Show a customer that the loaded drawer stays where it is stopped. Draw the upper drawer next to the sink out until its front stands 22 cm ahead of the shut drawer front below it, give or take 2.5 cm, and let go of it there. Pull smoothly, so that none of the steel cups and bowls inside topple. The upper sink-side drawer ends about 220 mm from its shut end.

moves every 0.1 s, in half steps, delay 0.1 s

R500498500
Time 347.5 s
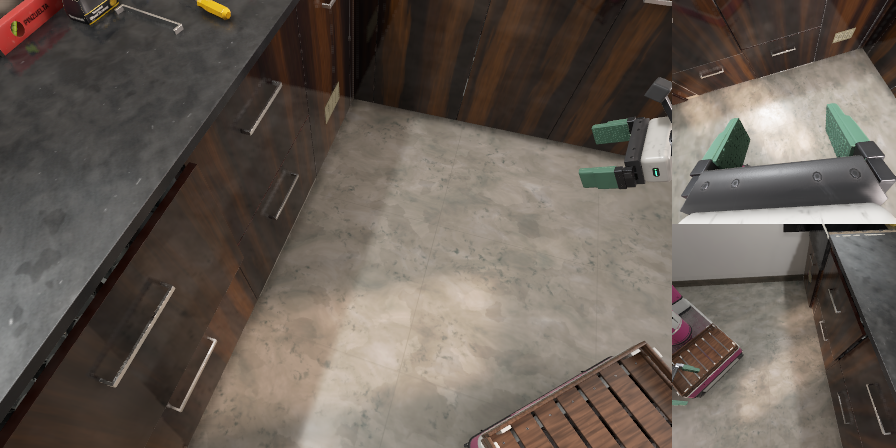C558 R604635368430559541547495588094e645607324

R494500499
R486502496502498498500
R465506489506494497500
R436510479513488496495
R411516472515484494500
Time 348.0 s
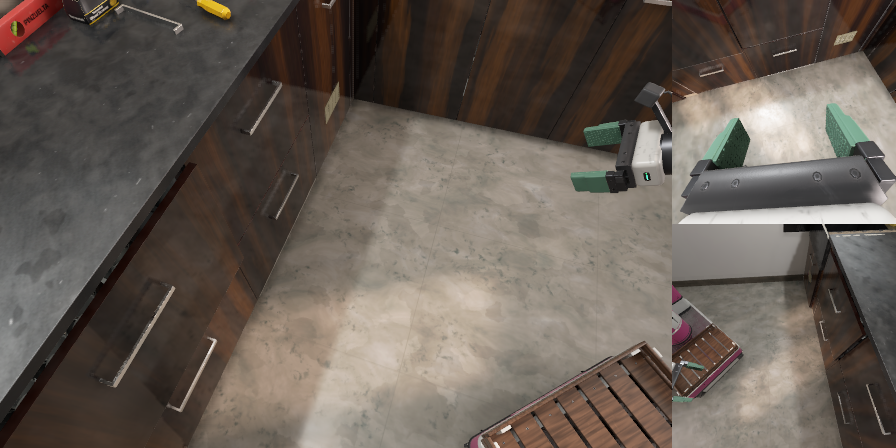C558 R599636366430558541545491589094e642608323

R397520468517482492493
R394522465519482491500
R392520463521482491500
R392520463521480493500
R392520465519480493495
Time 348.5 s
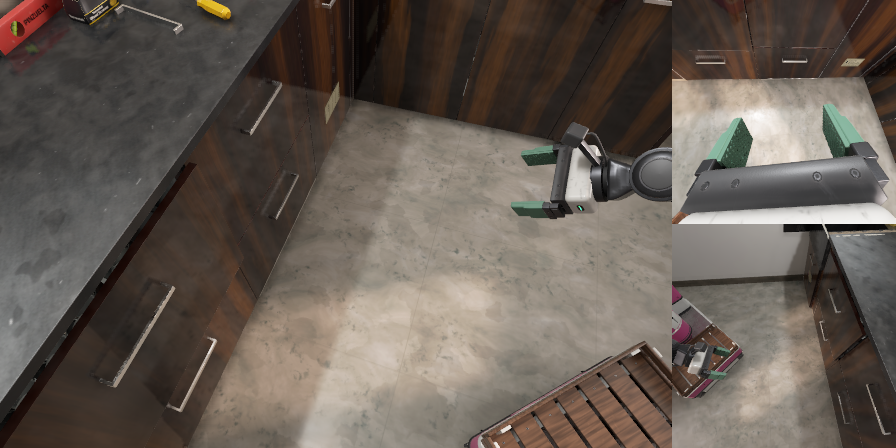C558 R572641357428557540529473592087e621613317

R391520467519482493500
R392520465519482493500
R394520465521480493500
R394520465521480493495
R394520465521482493500
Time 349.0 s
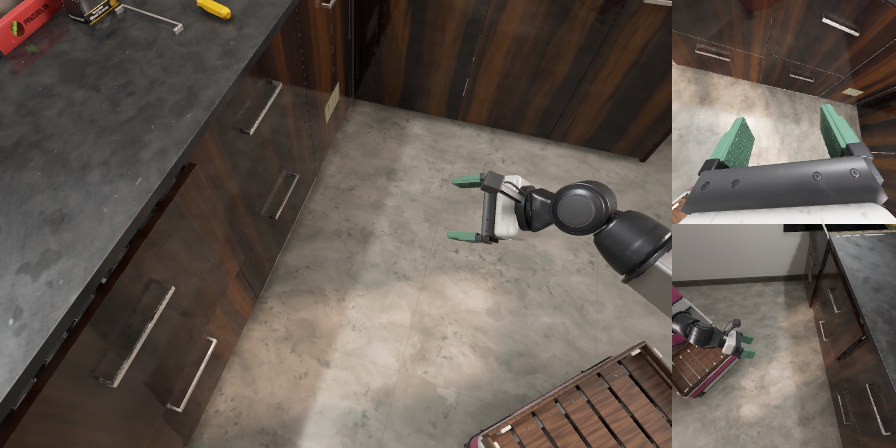C558 R543647349425555537511455588077e597619311

R392520465519482493500
R392520465519482494500
R392520465521482495496
R394520465521482493500
R394520465521482493497
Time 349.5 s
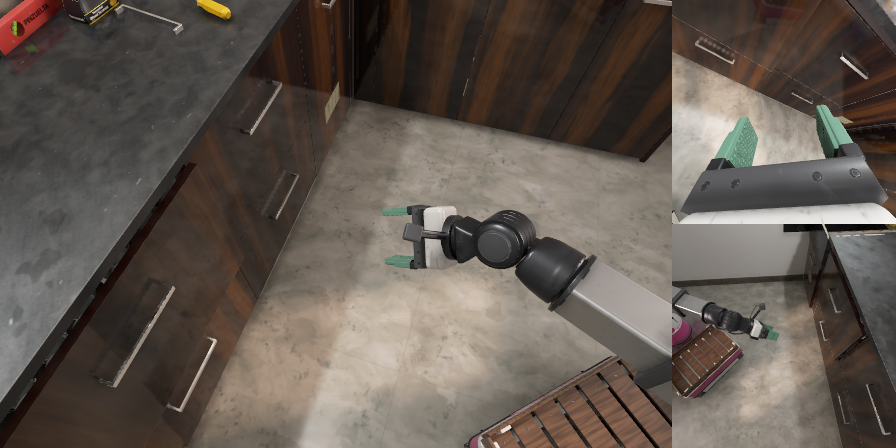C558 R515653339423553536494439579073e572625305

R394520465521482495500
R394520465521482495500
R394520465521482493500
R394520465521484493496
R394520465521484495500
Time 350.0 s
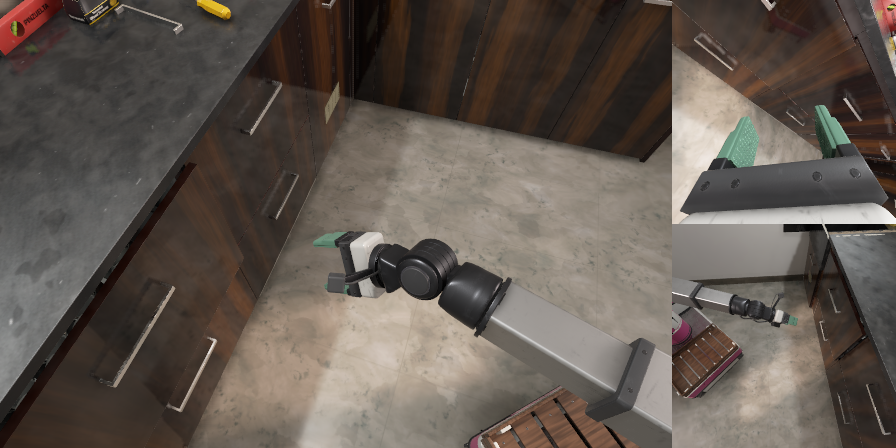C558 R487658330421552534478426563066e547631299

R394520465521482495497
R392518465523482495500
R392518465523484495500
R394520465523484495500
R394520465521484493495
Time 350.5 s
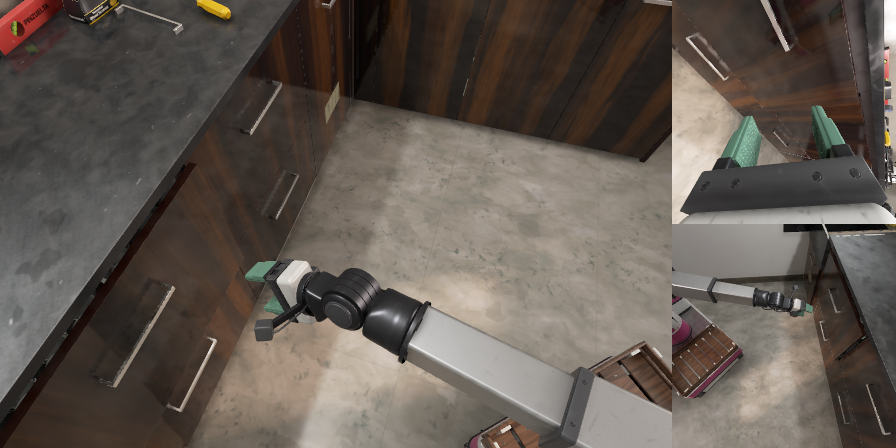C558 R459664321419549532466416543063e522637293

R395520468521484493500
R396518466523484495500
R405516469521484497500
R419512475517486496500
R444508482510490497500
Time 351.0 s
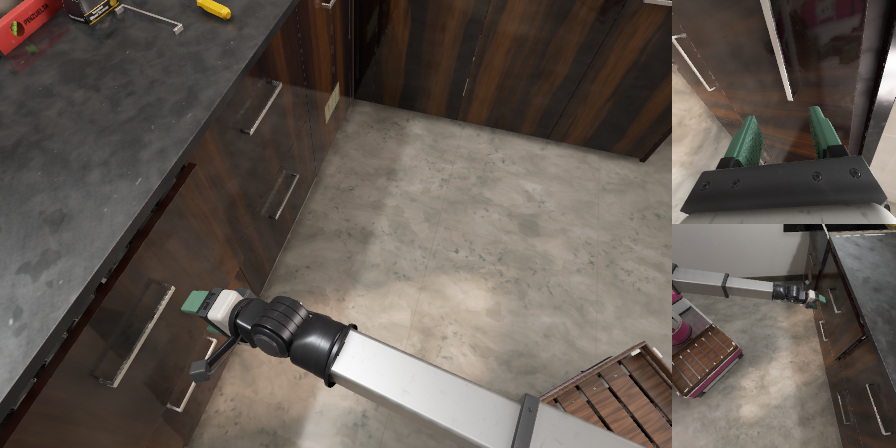C558 R432670313417547530457412521058e496643287

R469504490506496499497
R488500496502498500497
R496498499502500500497
R500496500500500500500
R502496500
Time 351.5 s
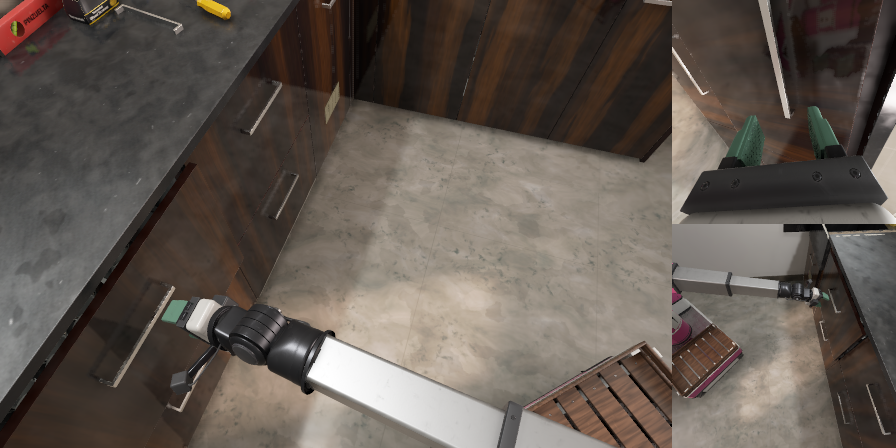C558 R426671311417547530456412515055e488645285

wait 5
R502496502
R504494503
hold
hold
hold
